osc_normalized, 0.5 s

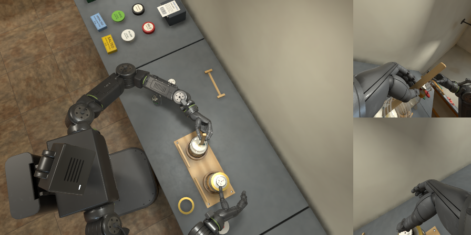R 549 -239 1079, 44 78 -45, 87 -50 -2, 76, tips 13 -5 105, 18 83 105, 3 84 105, -11 84 102, -23 84 88. L 522 -6 1044, -36 -93 -1, -93 36 -1, 9, tips 12 -29 104, 20 -49 105, 5 -50 105, -8 -36 47, -18 -35 43. Base. Camera 354 -159 2009, 9 27 -96, 95 -31 0

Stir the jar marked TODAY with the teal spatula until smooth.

[0.000, -0.001, -0.001, 0.000, 0.000, 0.000, -0.88, 0.000, 0.000, 0.000, 0.000, 0.000, 0.000, 0.000, 0.000, 0.000, 0.000, 0.000, 0.000, 0.000, 0.000, 0.000, 0.071, -0.168, -0.009, -0.115, 0.057, 0.007, 1.00, 0.000, 0.000, 0.000, 0.000, 0.000, 0.000, 0.000, 0.000, 0.000, 0.000, 0.000, 0.000, 0.000, 0.000, 0.000, 0.000, 0.000, 0.000]
